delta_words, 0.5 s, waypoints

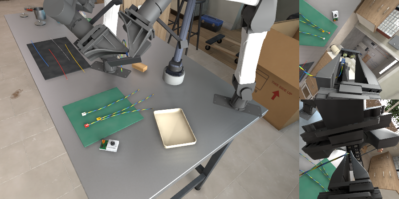R -48 268 489, 74 38 -55, -10 -75 -65, 9. L -18 272 462, -56 59 -59, -10 -75 -66, 44. Camera 533, 6 68 73, 100 -9 0

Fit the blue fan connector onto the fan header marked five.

R right 2 down 1 near 4 tipaway 0 close 9 L right 0 tipaway 0 close 10
